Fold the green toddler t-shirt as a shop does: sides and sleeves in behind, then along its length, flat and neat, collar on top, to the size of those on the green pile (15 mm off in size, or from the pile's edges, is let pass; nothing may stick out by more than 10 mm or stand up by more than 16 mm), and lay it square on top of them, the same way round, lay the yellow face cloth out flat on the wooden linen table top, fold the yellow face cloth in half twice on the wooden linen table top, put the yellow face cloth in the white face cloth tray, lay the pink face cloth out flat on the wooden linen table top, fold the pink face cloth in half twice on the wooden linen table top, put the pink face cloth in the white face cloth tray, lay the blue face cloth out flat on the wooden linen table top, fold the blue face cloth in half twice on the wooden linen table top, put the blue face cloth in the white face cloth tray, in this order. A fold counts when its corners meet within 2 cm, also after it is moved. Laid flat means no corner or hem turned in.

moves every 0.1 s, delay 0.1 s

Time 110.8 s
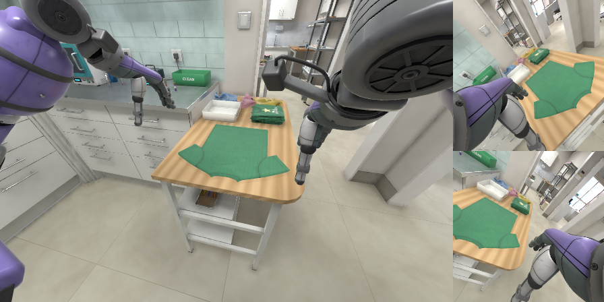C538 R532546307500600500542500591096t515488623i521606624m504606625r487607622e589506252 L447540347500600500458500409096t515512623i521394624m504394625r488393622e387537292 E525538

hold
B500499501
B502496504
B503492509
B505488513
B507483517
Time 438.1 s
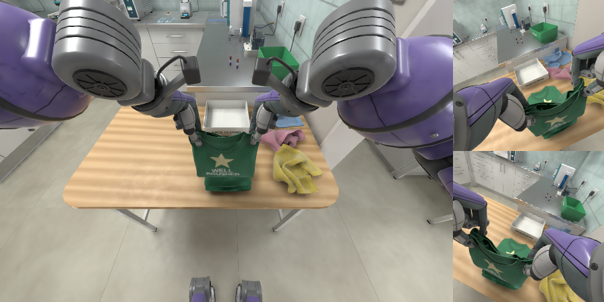C551 R510564312476596483499517599000t515539624i517555624m506545562r490543556e590546285 L478564312524596483501482402000t516465624i516446623m507455563r490457556e392525283 E500552

hold
hold
R501503497499500500500 L501502497
R502505494 L502505494499500500500
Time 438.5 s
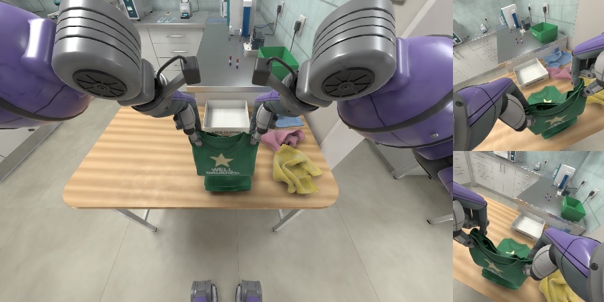C551 R510564312476596483499517599000t515539624i517555624m506545562r490543556e590546285 L478564312524596483501482402000t516465624i516446623m507455563r490457556e392525283 E500552

R503507493498499500500 L503507492498500500500
R504508493498499500500 L504508492
R503508495497500500500 L503508495498499500500
R502508497497500499500 L502509497497499500500
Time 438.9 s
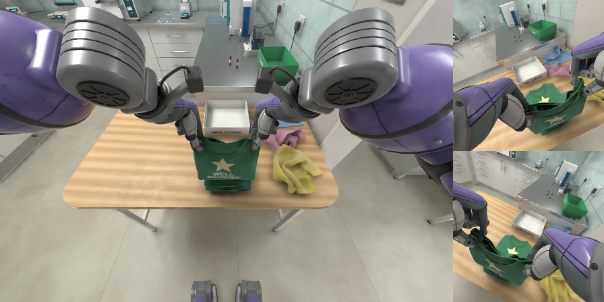C551 R511566309476595481498519598000t515539624i517555624m506545562r490543556e591548284 L479566309524595482501481402000t516465624i516446623m507455563r490457556e393526284 E500552

R501509501496500499500 L500509500496500500500
R500510504495500500500 L500509503496500500500
R500510507495500500500 L500509507495500500500
R500509509495500500500 L500509509495500500500
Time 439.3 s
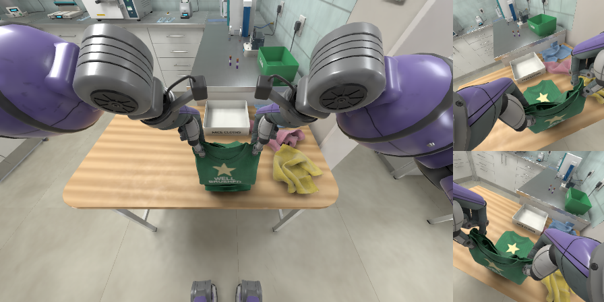C551 R511570309476594475498525597000t515539624i517555624m506545562r490543556e591550283 L479570309525594477502475403000t516465624i517446623m507455563r490457556e394528285 E500552

R500509511494500500500 L500509511494500500500
R499509513494500500500 L500510513494500500500
R500510514494500500500 L500510514494500500500
R500511513494500500500 L500511513494500499500
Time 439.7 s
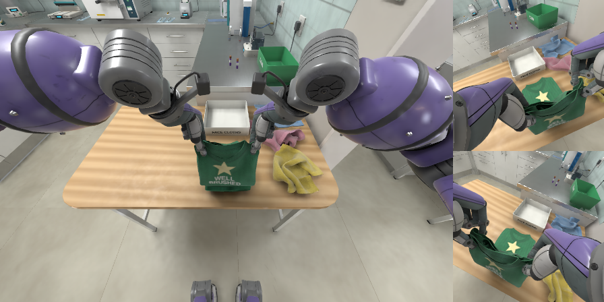C551 R511574313476592468498532595000t515539624i517555624m506545562r490543556e590551284 L479573313525592470502468405000t516465624i517446623m507455563r490457556e395530285 E500552

R500511512494500500500 L500511512494500499500
R499511512494500500500 L500511512494500500500
R500512513494500500500 L499512513493500500500
R500512513493500500500 L499512513493500500500
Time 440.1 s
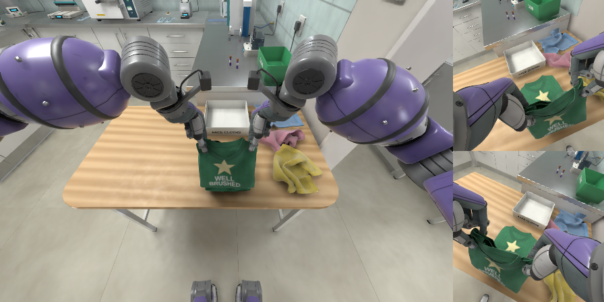C551 R511578318477589460498540591000t515539624i517555624m506545562r490543556e588552285 L479578317525589462502460408000t516465624i517446623m507455563r490457556e397532287 E500552

R500512513493500500500 L500513513493500500500
R500512513494500499500 L500512513494500500500
R500513514494500499500 L500513514493500500500
R500512514493500500500 L500512513493500500500e509502506
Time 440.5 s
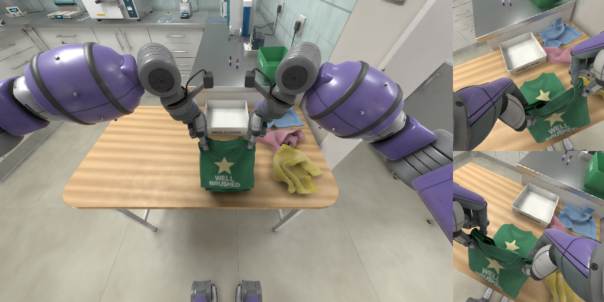C551 R511583323477584452498549587000t515539624i517555624m506545562r490543556e584554287 L479583322525585453502451413000t516465624i517446623m507455563r490457556e400535289 E500552

R499513514493500500500 L500513513493500500500
R499513513494500500500 L500513514494500500500
R500514513494500499500 L499514514494500500500
R500514513494500499500 L500513514494500500500
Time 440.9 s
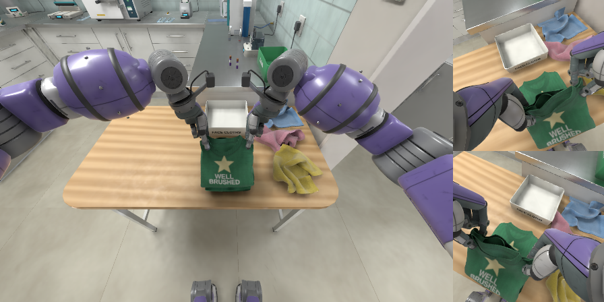C551 R511589329477579443498558581000t515539624i517555624m506545562r490543556e579555290 L479589328525579444502442419000t516465624i517446623m507455563r490457556e405537293 E500552

R500513513494500500500 L500513513494500500500
R500513513494500500500 L500514512494500500500
R499512513494500499500 L500513512494500501500
R499512512494500499500 L500512512494501501500
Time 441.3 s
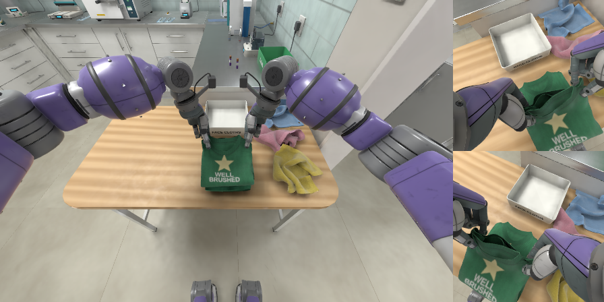C551 R511594334478573436498566576000t515539624i517555624m506545562r490543556e573555292 L479594333525574437502435424000t516465624i517446623m507455563r490457556e411540295 E500552

R500511511494499499500 L500511512494501501500
R500510510495499499500 L500510510495500500500
R499509509496500499500 L500509509495500500500
R500509508496500499500 L499509509495500500500
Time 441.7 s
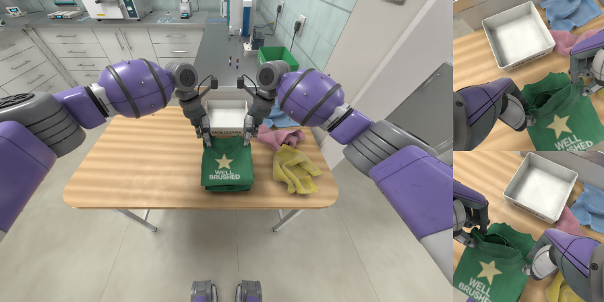C551 R511598338479568430498572570000t515539624i517555624m506545562r490543556e566555295 L479598338524568431502429430000t516465624i517446623m507455563r490457556e418542298 E500552

R500508508495499500500 L500508508496501501500
R500507507496499500500 L500507507496501501500
R500506507496500499500 L500506506496500500500
R500506506497500499500 L500506506496500500500
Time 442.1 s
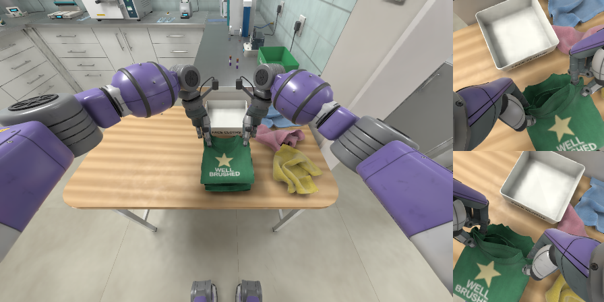C551 R511601341480564426498576565000t515539624i517555624m506545562r490543556e562554297 L479601340523564427501425434000t516465624i517446623m507455563r490457556e423543299 E500552

R499505505497500500500 L501505505497501500500
R500504504498500500500 L501504504498501501500
R500502502 L500502502499500501500
hold
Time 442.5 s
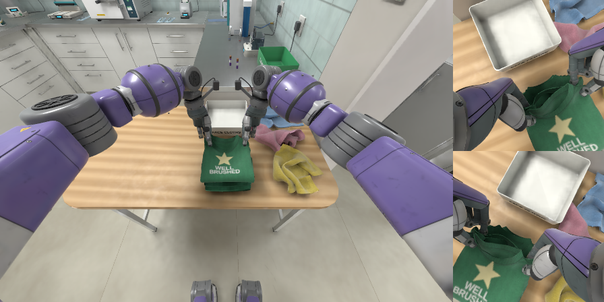C551 R511603343480560423499579562000t515539624i517555624m506545562r490543556e557553299 L479603342522561424501422438000t516465624i517446623m507455563r490457556e428544301 E500552

hold
R500500500499500500500
hold
hold
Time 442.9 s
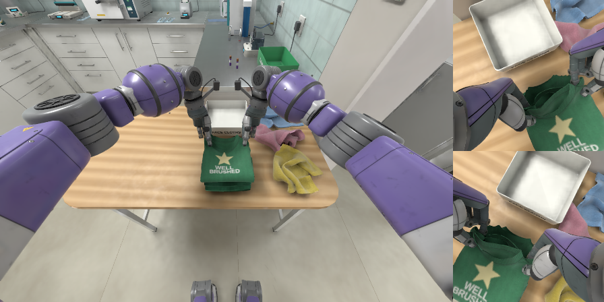C551 R511603343481560423499579562000t515539624i517555624m506545562r490543556e556553299 L479603342522561424502422438000t516465624i517446623m507455563r490457556e429544301 E500552

L500500500499500499500
hold
R500501501 L500502501499500500500
R500503502499500500500 L500503502498500500500
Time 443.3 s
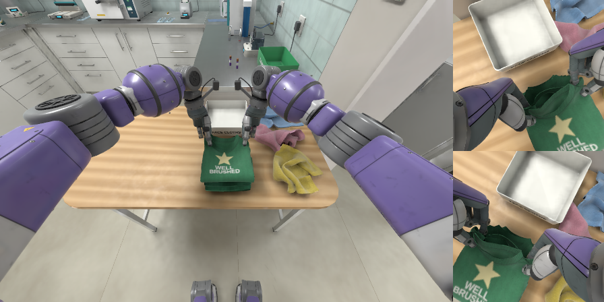C551 R511603343481560422499579561000t515539624i517555624m506545562r490543556e556553299 L479603342523560423501421439000t516465624i517446623m507455563r490457556e429544301 E500552

R500504503498500500500 L500505502497500500500
R500505503497500500500 L500505502497500500500
R500505503497499499500 L501506502497500500500
R500505503497499499500 L500506503497500500500
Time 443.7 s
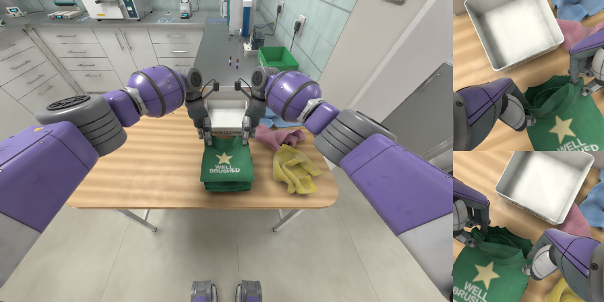C551 R511605344480557420499581559000t515539624i517555624m506545562r490543556e551551300 L479605343523557421501419442000t515465624i517446623m507455563r490457556e434545301 E500552

R500504503 L501505503
R501504502498500500500 L500504502498500500500
hold
hold
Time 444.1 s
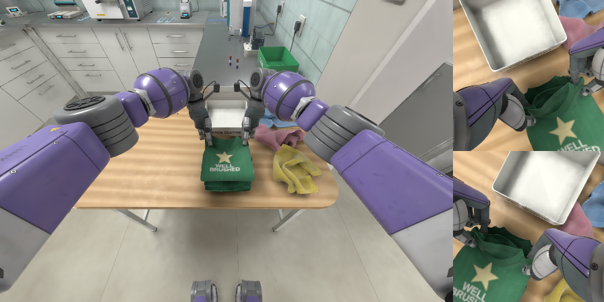C551 R511606345481555419499583556000t515539624i517555624m506545562r490543556e547550301 L479606344523555419501417444000t515465624i517446623m507455563r490457556e438546302 E500552

hold
R500500500
Rt502514495i502488496
Rt501512496i501491497 L500499500
R499499499500501500500t501511497 L500498500
R499498498t501508498i501494498m500500502r500500501 L500497499501500500500t501488496i501508497m500500502r500501502
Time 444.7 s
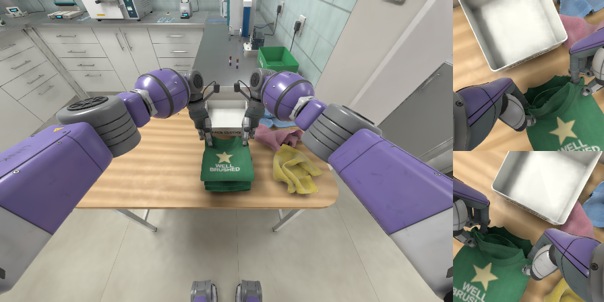C551 R511606345481555419499583556000t515539624i516555625m506545562r490543556e547550301 L479606344523554419501417445000t515465624i517446623m507455563r490457556e439546302 E500552

R500497498t500501499i500500499m500500504r500499505 Lt500496499i500499500m500501507r500501505
R500497498t500494500i499506501m500498509r500499505 L500498499t500503500i499493502m500501506r500503509
R500497499t500496500i499504501m500499506r500497507 L500498499t500504501i499493502m499501508r500502508
R500498501501500500500t500492501i499507501r500498506 L500498502t500505500i499493501
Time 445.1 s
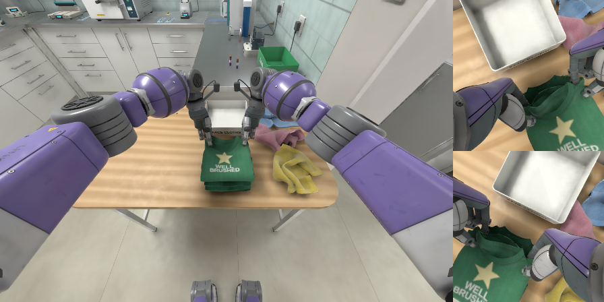C551 R511605344481555419499583556000t515536624i516559625m506544569r490542561e549551301 L479605344523555420501417444003t515466624i516441625m507456569r490459563e437545302 E500552

R500498505502500500500t500496500i499503500m500500502r500499504 L500498505501500500500i499496500m500500505
R501499507502500500500t500497500i500503500m500500502 L500499507502500500500i500499500
R500499507502500500500i500501500m500500502 L500499507503500500500t500501500m500500501
R499499507503500500500t500499500i500501500m500500502 L500499507503501500500
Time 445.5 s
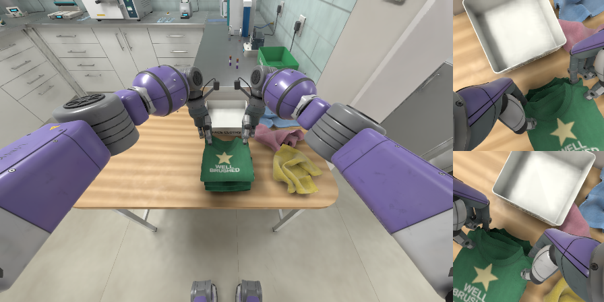C551 R511604346481557420499582558007t515531624i515563626m507544572r490540566e548550301 L479605346523556421501418442009t515470624i515436625m507457574r490460566e438545302 E500552

R499498507 L500499507503501500500i500499500
R501498507503500500500t500499500i500501500 L500499507503500500500
R501499507503500500500t500499500m500500501 L500499507503500500500t500501500
R500499508505500500500t500499500 L500498508504500500500
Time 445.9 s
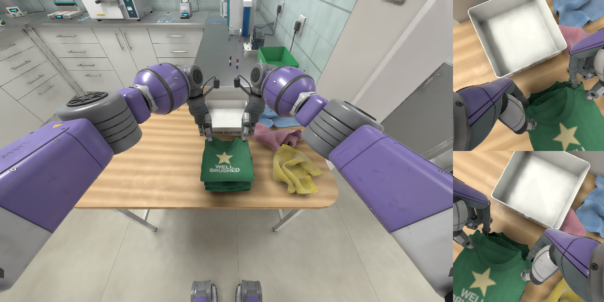C551 R511604349481560422499579561008t515530624i515564625m507544574r490540566e546548301 L479605349522560423501421439010t515470624i516436625m506457574r490460566e440544302 E500552

R499498508507500501500t500499500i499501500 L500497508506500500500
R500497508508500501500 L500497508508499500500
R501497508508500500500i500501500 L500497508509500500500
R500496509508500500500t500499500 L500497508509500500500
